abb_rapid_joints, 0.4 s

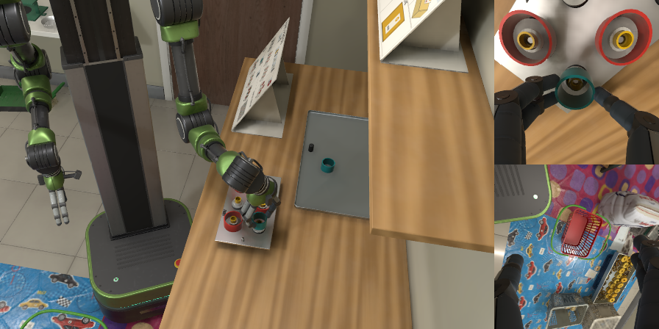R joints 0 -46 126 0 -100 0, 173 -220 784, 34 0 -94, 94 0 34, 126, tips 0 -75 146, 12 74 147, -12 74 147. L joints 8 9 104 -43 -110 -102, 480 348 910, 0 0 -100, -21 98 0, 37, tips 0 27 145, 12 -28 146, -12 -27 146. Torso joints 658. Base. Camera 1271 18 2012, -66 23 -72, 31 95 3
T_ROB_R: MoveAbsJ [0.1,-45.8,126.0,0.0,-100.5,-0.1], vmax, fine, tool0;
T_ROB_R: g_MoveTo 126.1;
T_ROB_R: Set_thumb [0.0,-74.9,145.6];
T_ROB_R: Set_index [11.5,73.7,146.7];
T_ROB_R: Set_middle [-11.5,73.7,146.7];
T_ROB_L: MoveAbsJ [7.8,8.7,103.6,-43.0,-109.7,-102.1], vmax, fine, tool0;
T_ROB_L: g_MoveTo 37.5;
T_ROB_L: Set_thumb [0.0,27.1,144.6];
T_ROB_L: Set_index [11.5,-27.6,146.4];
T_ROB_L: Set_middle [-11.5,-27.4,146.1];
Set_torso [658.2];
Set_base [0.0,0.0,0.0];

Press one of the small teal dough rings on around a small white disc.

T_ROB_R: Set_index [11.5,73.6,146.8];
T_ROB_R: Set_middle [-11.5,73.6,146.8];
T_ROB_L: MoveAbsJ [7.7,7.9,101.4,-42.3,-107.5,-100.0], vmax, fine, tool0;
T_ROB_L: g_MoveTo 22.6;
T_ROB_L: Set_thumb [0.0,6.0,137.6];
T_ROB_L: Set_index [11.5,-9.6,140.9];
T_ROB_L: Set_middle [-11.5,-9.8,141.6];
Set_base [0.1,0.2,0.0];
